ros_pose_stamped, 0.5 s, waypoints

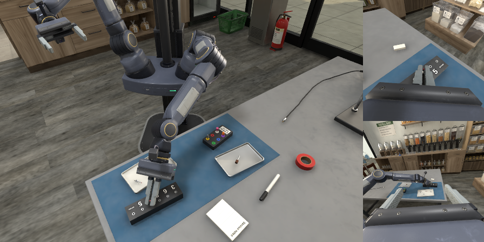R 443 -246 378, 64 74 -22, 75 -66 -3, 110. L 826 93 49, 78 -11 -61, -14 -99 0, 6. Camera 1159 259 701, -73 -12 -68, -12 99 -4
right_pose: {position: {x: 0.4434, y: -0.2459, z: 0.3777}, orientation: {x: -0.714, y: -0.317, z: -0.564, w: 0.268}}
right_gripper: {position: 0.1100}
left_pose: {position: {x: 0.8262, y: 0.0926, z: 0.0494}, orientation: {x: 0.896, y: -0.064, z: 0.439, w: 0.032}}
left_gripper: {position: 0.0057}

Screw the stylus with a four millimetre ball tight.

right_pose: {position: {x: 0.4434, y: -0.2454, z: 0.3778}, orientation: {x: -0.714, y: -0.317, z: -0.565, w: 0.268}}
left_pose: {position: {x: 0.8276, y: 0.0942, z: 0.0494}, orientation: {x: 0.859, y: -0.266, z: 0.417, w: 0.128}}
left_gripper: {position: 0.0033}
